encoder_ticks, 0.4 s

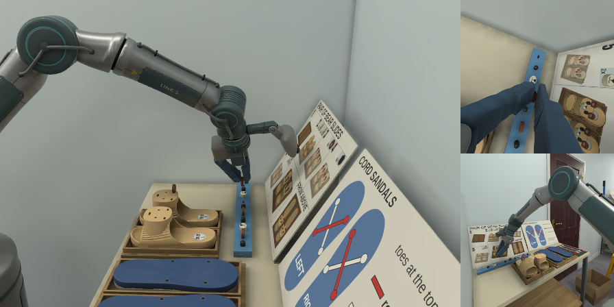R joints 24 38 80 35 52 82, 711 -179 85, 40 31 -86, 79 -60 15, 6. Torso joints 44. Base. Camera 111 -1013 517, 52 78 -34, 83 -56 0
2320,2483,2954,2443,2638,2979,6,44,0,0,2048

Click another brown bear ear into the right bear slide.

2314,2489,2821,2320,2892,2716,6,44,0,0,2048
